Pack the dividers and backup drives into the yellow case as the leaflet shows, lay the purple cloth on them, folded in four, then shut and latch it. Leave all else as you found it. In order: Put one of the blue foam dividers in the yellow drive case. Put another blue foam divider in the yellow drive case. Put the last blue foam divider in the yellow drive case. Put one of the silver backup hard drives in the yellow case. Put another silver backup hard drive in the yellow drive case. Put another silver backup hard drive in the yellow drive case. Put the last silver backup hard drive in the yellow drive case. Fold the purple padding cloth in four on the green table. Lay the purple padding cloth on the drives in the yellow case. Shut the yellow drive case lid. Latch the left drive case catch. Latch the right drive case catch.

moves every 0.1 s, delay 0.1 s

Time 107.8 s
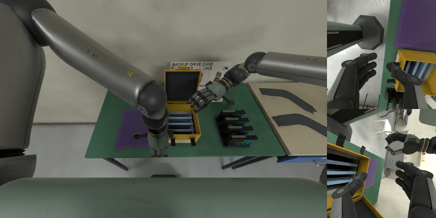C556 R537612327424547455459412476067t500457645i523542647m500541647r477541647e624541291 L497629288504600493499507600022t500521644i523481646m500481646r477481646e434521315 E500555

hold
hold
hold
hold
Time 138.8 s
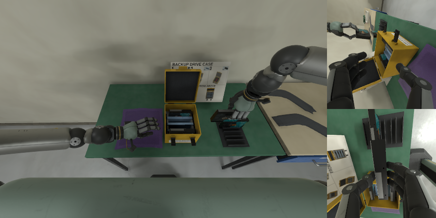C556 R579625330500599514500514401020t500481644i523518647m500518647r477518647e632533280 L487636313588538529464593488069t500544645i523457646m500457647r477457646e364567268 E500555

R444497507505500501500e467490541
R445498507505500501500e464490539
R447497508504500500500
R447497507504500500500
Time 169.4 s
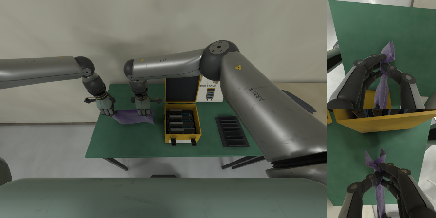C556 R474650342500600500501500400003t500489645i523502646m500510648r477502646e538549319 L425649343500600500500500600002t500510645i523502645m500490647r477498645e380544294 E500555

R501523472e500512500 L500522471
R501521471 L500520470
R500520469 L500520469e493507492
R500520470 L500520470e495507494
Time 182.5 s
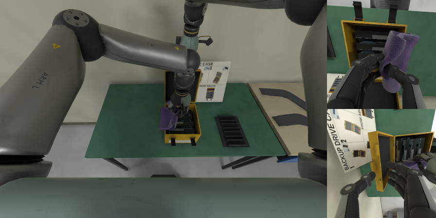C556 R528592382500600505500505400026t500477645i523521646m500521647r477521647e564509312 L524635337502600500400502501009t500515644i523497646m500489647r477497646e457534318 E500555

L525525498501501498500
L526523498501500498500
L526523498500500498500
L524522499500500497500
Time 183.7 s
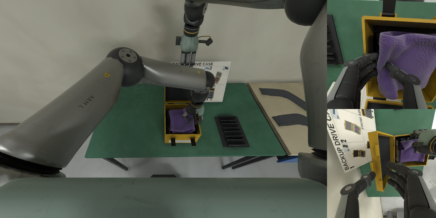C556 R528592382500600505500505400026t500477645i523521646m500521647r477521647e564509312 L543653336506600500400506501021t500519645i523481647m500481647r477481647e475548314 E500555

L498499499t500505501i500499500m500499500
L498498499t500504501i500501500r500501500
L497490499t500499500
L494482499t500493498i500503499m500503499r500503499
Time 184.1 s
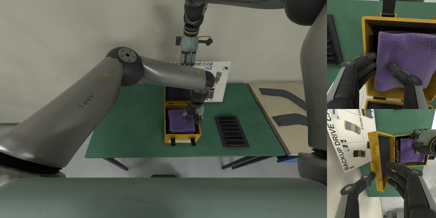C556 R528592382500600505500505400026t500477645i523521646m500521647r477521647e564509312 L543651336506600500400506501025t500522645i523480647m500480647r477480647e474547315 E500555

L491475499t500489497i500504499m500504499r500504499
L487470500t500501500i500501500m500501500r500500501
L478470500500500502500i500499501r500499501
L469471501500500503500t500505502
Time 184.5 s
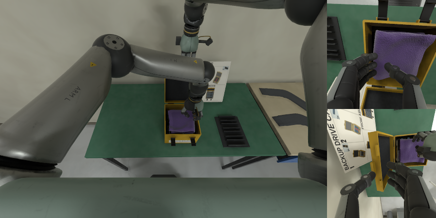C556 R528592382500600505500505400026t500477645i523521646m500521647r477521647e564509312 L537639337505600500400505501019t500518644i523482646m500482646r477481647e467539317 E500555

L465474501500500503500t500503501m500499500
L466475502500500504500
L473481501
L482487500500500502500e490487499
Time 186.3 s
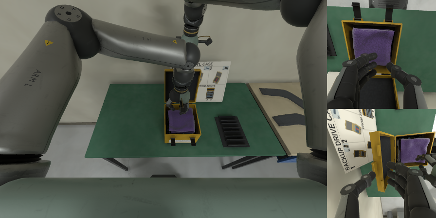C556 R527594386500600505500505400026t500477645i523521646m500521647r477521647e560511313 L514628338502600501400502507017t500518645i523484647m500483646r477484647e448529318 E500555

R496511518 L452499499504513495500t500498499i500502499m500501500r500502499
R497512510 L443499498505516494500t500494498i500504499m500503499r500504499e432493493
R498511500t500502500i500499500m500498500r500498500 L442500497506518494500t500501500i500501500m500499500r500501500
R501506496t500505500i500495500m500495500r500495500 L450503496508521494500t500496499i500502499m500502499r500502499
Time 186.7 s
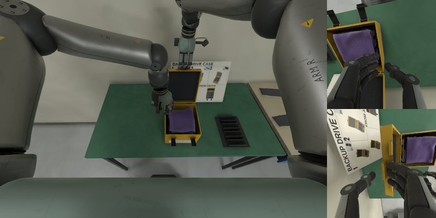C556 R527599390500600505500505400025t500477645i523521646m500520647r477521647e556517314 L494628337510599508404508528012t500515644i523487646m500485646r477487646e421526315 E500555

L462508496509523494500t500493498i500504499m500504499r500504499
R502498493t500501500i500499500m500499500r500499500 L470513497511525494500t500490496i500505498m500505498r500505498
R501497488501500499500t500504498i500498499m500498499r500498499 L477515499512525494500t500492497m500504499e456513481
R502494480502500499500t500501500i500499500m500499500r500499500 L481515498512525494500t500505502i500496501m500498501r500496501e460515480
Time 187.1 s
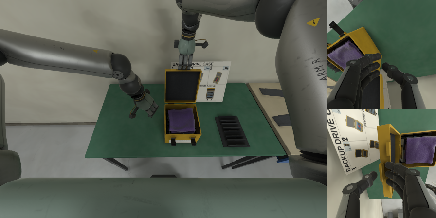C556 R527599386501600506500506400017t500482644i523517646m500516646r477517646e559515314 L479634337526595518425508565000t500507641i523491645m500489645r477491645e398531307 E500555

R502492472503500500500t500503500m500498500 L484515496513525494500t500508504m500497502e463519479
R502492462505500500500t500505499i500498500m500498500r500498500 L489516492514525495500r500495502
R502493454505500500500m500498499 L494517489516524496500
R501498450505500500500t500502499i500499499m500500499r500499499 L498517486518523497500e472533478
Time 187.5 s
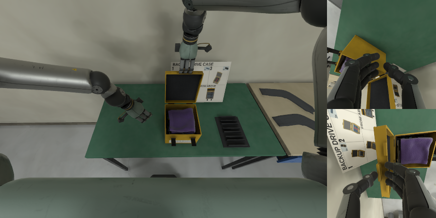C556 R527596373501599513500513401013t500484644i523516646m500515646r477515646e577508310 L475640335539588525449498586011t500515645i523486646m500486646r477486646e384540298 E500555

R501503449505500500500t500498500i500501500m500502500r500502500 L500517485518523497500e473535477
R500507449506500500500t500494501i500505501m500506501r500505501 L501518484518523497500e476534474
R500511450506500500500t500495501i500503501m500504501r500503501 L502517484519522497500e479534473
R501517451505499500500t500494501i500505501m500506501r500506501 L502517480521522498500
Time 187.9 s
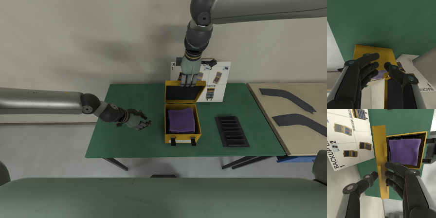C556 R527599349501597523499523403020t500481644i523518647m500519646r477518646e590507304 L476648328554577534483471594011t500515645i523486646m500486646r477486647e373555287 E500555

R501521454505499500500t500497500i500502500m500502500r500504500e510503497 L504514476522521498500e484529471
R500526456506500500500t500495500i500505500m500504500r500507500e503505501 L506512471523519499500e486528471
R500530459506500500500t500498500i500501500m500501500r500503500e496508507 L506510468524518499500e489527472
R500533464505500500500t500495500i500504500m500504500r500505500e490512512 L506509467524517500500e492524475
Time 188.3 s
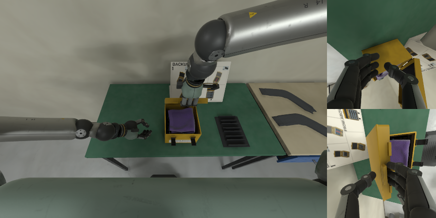C556 R527609332500595531500531405028t500477645i523522647m500522647r477523647e592509305 L478653318564565540505444583011t500515645i523486646m500486646r477486647e367567274 E500555

R500535469505500500500t500498500i500502500m500502500r500501500e483515515 L508508467524517500500e495525476
R500538473506500500500t500495500i500505500m500505500r500504500 L515508465524517500500e501528484
R500539476506499500500t500498501i500502500m500502500r500501500 L523507462525516500500
R500537482505499500500t500495500i500505499m500505500r500503500 L534505460524513500500
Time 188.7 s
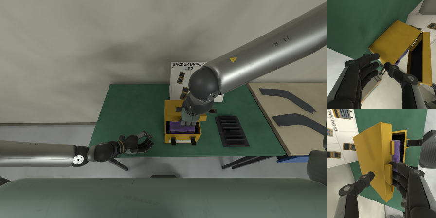C556 R528625320501592539500539408036t500473645i523527647m500527647r477527647e583516313 L484656303575550544522419555011t500515645i523486646m500486646r477486647e367578268 E500555

R500534487504500500500t500498500i500503499m500502500r500501500 L541503460523510501500
R501529491504500500500t500495500i500505499m500505499r500504500 L540501463520508501500
R501525493504500500500t500498500i500502500m500502500r500502500 L535500467517507501500
R501518497503500500500t500495500i500505500m500505499r500505500 L525500477512505501500
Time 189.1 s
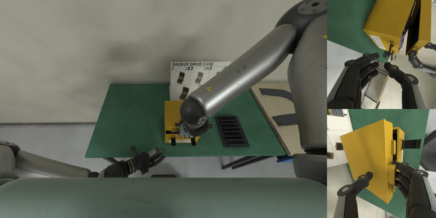C556 R527638316501590544500544410045t500469645i523532646m500532647r477530647e572528319 L500657287580538547529408525011t500515645i523486646m500486646r477486647e377597268 E500555

R501514498502500500500t500494500i500506500m500506500r500507500 L517500484508504500500
R501509499m500506500r500507500 L508499493504502500500
R501507499501499500500m500504500r500504500
R500505498i500499500m500501500r500499500 L501500499
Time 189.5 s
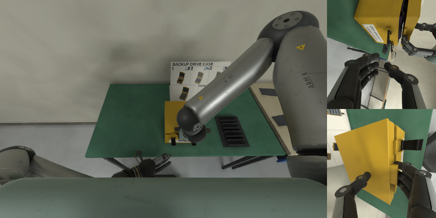C556 R528644316500589546500546411056t500465645i523538646m500538647r477537647e569533320 L505657283581535547530406517011t500515645i523486646m500486646r477486647e381602267 E500555

R500503498m500498500
R501503498i500497500m500497500
R501503498501500500500m500497500
R501503498i500497500
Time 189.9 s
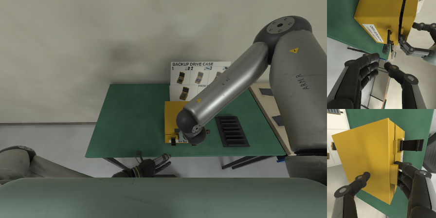C556 R528646316500588547500547412055t500464645i523537646m500537647r477536647e568535321 L505657283581535547530406518011t500515645i523486646m500486646r477486647e381602267 E500555

R500503499m500498500
R500503499i500497500m500498500e496501500
R501503497
R500501492i500497500m500498500
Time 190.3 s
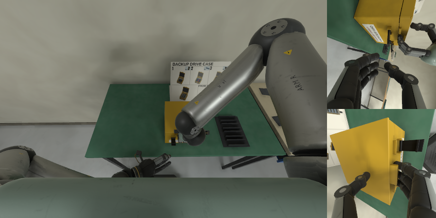C556 R528647315500588547500547412054t500464645i523535646m500536647r477535647e566535321 L505657283581535547530406518011t500515645i523486646m500486646r477486647e381602267 E500555

R500498487e484495500
R501488489496501500500i500499500m500499500e500482497
R502480495491501500500t500502500i500498500m500498500r500498500e527474492
R506481508487501500500t500505500i500499500m500499500r500495500e555477488
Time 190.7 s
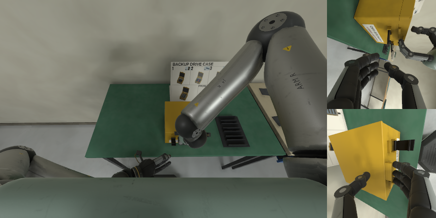C556 R528643312501591542500542409052t500464645i523534647m500534647r477535647e568529320 L505657283581534547530406518011t500515645i523486646m500486646r477486647e381602267 E500555

R509487520483500500500t500501500r500499500
R510492530480500500500t500505499i500497499m500497499r500498499
R510497533480500500500t500502500i500497500m500497500r500497500
R508498530483500501500t500503500i500499500m500499500r500498500
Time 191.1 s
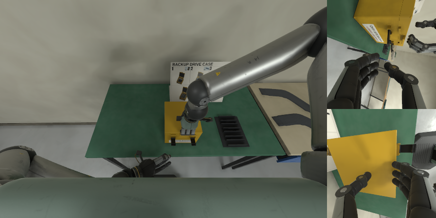C556 R530640323501599515500515401046t500468645i523531646m500532646r477532646e589526314 L505657283581535547530406518011t500515645i523486646m500486646r477486647e380602267 E500555

R506499521487500501500t500507499i500497500m500497500r500496500
R504502514491500500500t500501500i500500501m500499500r500499500
R503506507495500500500t500499500i500499500m500499500
R502508503
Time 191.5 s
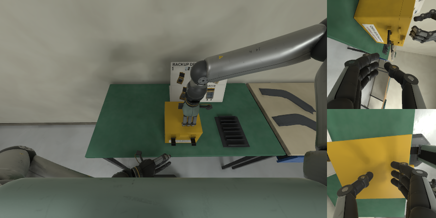C556 R532641330500600501500501400042t500471644i523530647m500530646r477530646e592528313 L505657283581535547530406518011t500515645i523486646m500486646r477486647e381602267 E500555

R501509500
R500509499
R500508499
hold
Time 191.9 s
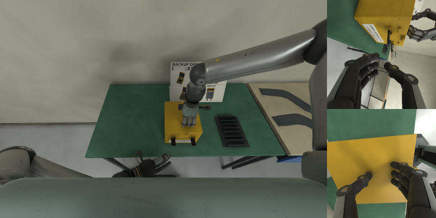C556 R532644331500600500500500400043t500469645i523529646m500530646r477529646e591530314 L505657283581535547530406518011t500515645i523486646m500486646r477486647e381602267 E500555

R501505500
Ri500501501m500500501r500501501
hold
hold
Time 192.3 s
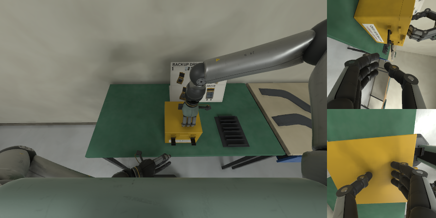C555 R533644331500600499500499400044t500469645i523530646m500531646r477530646e592531314 L505657284581535547530406518011t500515645i523486646m500486646r477486647e381602267 E500555

Rm500499501
Rr500501501 L501499500
L502499500
hold
hold
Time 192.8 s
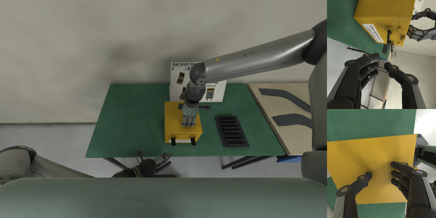C555 R532644331500600499500499400044t500469645i523530647m500531646r477530646e591531314 L505657284581535547530406518011t500515645i523486646m500486646r477486647e381602268 E500555

hold
Rm500498501 L508502505
L516504511e515508514
Rr500501502 L525506518
L530507523501500500500
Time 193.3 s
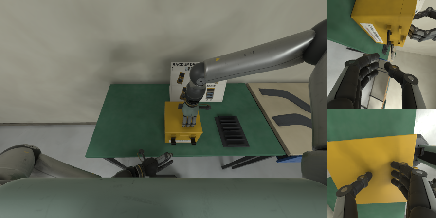C555 R533644331500600499500499400044t500469645i523530647m500530647r477530646e592530315 L510659287581535547530406518011t500515645i523486646m500486646r477486647e387605273 E500555

Ri500501500 L522498523
Ri500501500r500501501 L511487521
L503479514
L500476508
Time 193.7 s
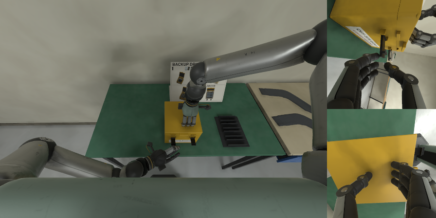C556 R532644331499600499500499400044t500469645i523530647m500531647r477530647e592530314 L518656297581534547529406517011t500515645i523486646m500486646r477486647e390605278 E500555

Ri500499500m500497500 L500477510
L500481513i500501500
L500488513e498489511
Re495500502 L500494511
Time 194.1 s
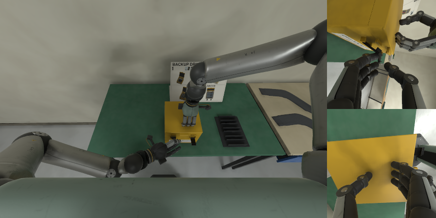C555 R532644331499600499500499400044t500469645i523530647m500530647r477530647e592530314 L518647301581534547529406517011t500515645i523485647m500486646r477486647e388600282 E500555

L500497510
L500497512i500502500
R500506499501500499500r500502501
Ri500501500 L500499508i500503500
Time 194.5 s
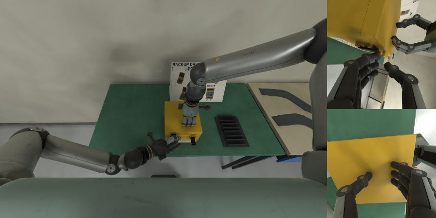C555 R532644331500600499500499400042t500469645i523529647m500529647r477528646e591530315 L518646304582535546530406518011t500515645i523484647m500486646r477486647e388598284 E500555

Rr500504501 L501500500i500504500
L503502491
R501505500m500499500r500504501 L514511482i500505499
Ri500501500r500504501 L526521478i500501500
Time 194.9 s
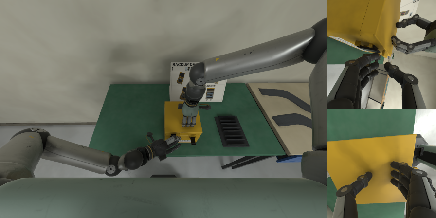C556 R532644331500600499500499400043t500469645i523530647m500530647r477530646e591530314 L519647301581534547529406517011t500515645i523487647m500486646r477486647e391602281 E500555

L535527479i500499500
L539528483e542532497
L543521489e543527500
L542511496e540519502
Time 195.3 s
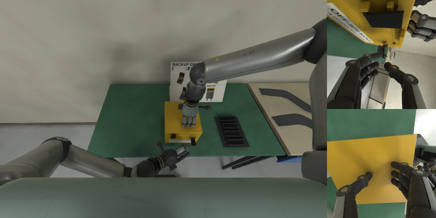C555 R532644331500600499500499400043t500469645i523530646m500530646r477530646e591530314 L534658293581534547529406517011t500515645i523487647m500486646r477486647e408616279 E500555

L529498507
L515487514
L505479512
L501475508
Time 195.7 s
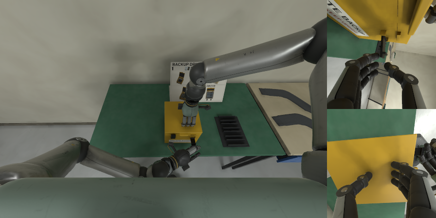C556 R532644331500600499500499400043t500469645i523530646m500530646r477530646e591530314 L545656297581534547529406517011t500515645i523486647m500486646r477486647e414617283 E500555

L499478510
Rr500503502 L500481513
L500487513
Ri500500501 L500493511i500501499
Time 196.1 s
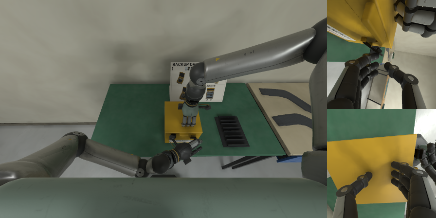C556 R532644331500600499500499400043t500469645i523530646m500530646r477530646e591530314 L545648301581534547530406517011t500515645i523485647m500486646r477486647e413613287 E500555

Rm500498501 L500496510
L499497511
L499499510
R501504499 L499499508t500502500i500503499m500498500r500498500
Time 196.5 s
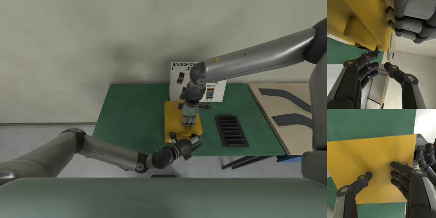C555 R532644331500600499500499400042t500469645i523529647m500529647r477529647e591530315 L545646304582535546530406518011t500515645i523483647m500486646r477486647e412611289 E500555

R501497499i500501500r500505501 L499499501t500506500i500499500m500495500r500495500
R501488498 L498500491t500509500i500495499m500491500r500492500
R503476495m500501500r500501500 L493501480t500511500i500490499m500489500r500489500e499507491
R507467489r500498499 L486503471t500510500i500489500m500490500r500490500
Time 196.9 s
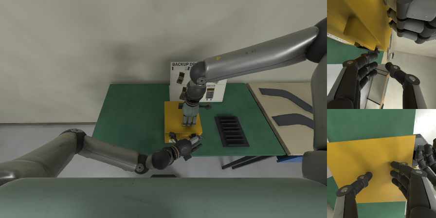C556 R533640330500600500500500400041t500469645i523530647m500528647r477533648e592526312 L545646300581534547529406518023t500521645i523481646m500480646r477481647e412613285 E500555

R512464483r500497499 L472506475i500493501
R515466481m500501499 L459509482
R512473486 L451511487
R508482492 L450512488e458481484
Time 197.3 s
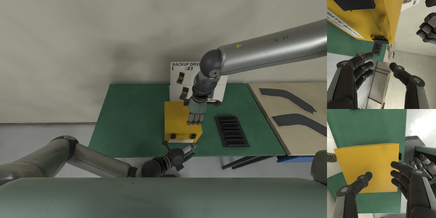C556 R538626324500600501500501400042t500469645i523530647m500529647r477531647e601518305 L531649292581534547530406517039t500529645i523472647m500472647r477472647e398611278 E500555

R504491496 L452512489e461479485
L458510490e467480485
L469507492e476485488
L480504494
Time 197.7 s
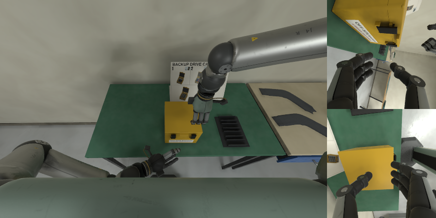C556 R540623323500600500500500400043t500469645i523530647m500530646r477530647e603517304 L512654287581534547530406517040t500529645i523472647m500472647r477472647e384603271 E500555

L490502496
hold
hold
hold
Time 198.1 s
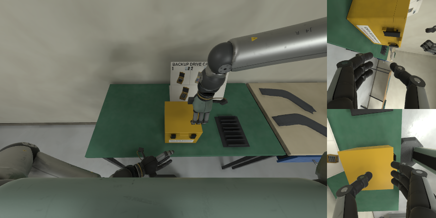C556 R540622323500600500500500400043t500469645i523530647m500530646r477530647e602517304 L508655286581534547530406517040t500529645i523472647m500472647r477472647e382602270 E500555

hold
hold
hold
hold
